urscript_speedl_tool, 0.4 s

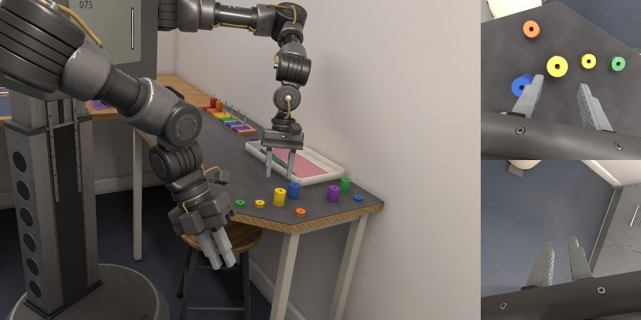R 15 473 623, 48 85 -22, 77 -53 -35, 21. L 155 480 1041, 1 97 -26, -100 0 -2, 47. Base. Camera 563, 4 40 92, 100 -10 0

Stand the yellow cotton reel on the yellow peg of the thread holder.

speedl(in_tool([0.000, 0.000, 0.000, 0.00, 0.00, 0.00]), a=5) # right
rq_move(207) # right
speedl(in_tool([0.029, -0.018, 0.093, -0.02, 0.00, 0.08]), a=5) # left
rq_move(146) # left
set_base([0.000, 0.000, 0.000])
